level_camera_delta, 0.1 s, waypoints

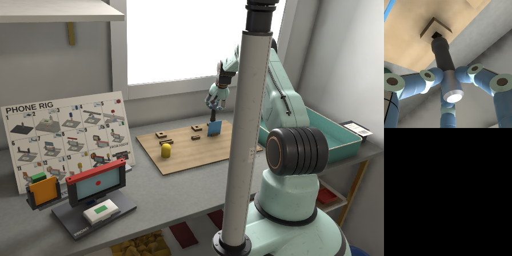R 167 652 1418, -7 92 38, -61 -34 71, 15, tips 0 -15 145, 15 9 146, -13 8 145. Base. Camera 772, 4 48 88, 100 -8 0

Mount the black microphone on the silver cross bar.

R500484499500499501512t500528481i463478467m535480469 B500500500
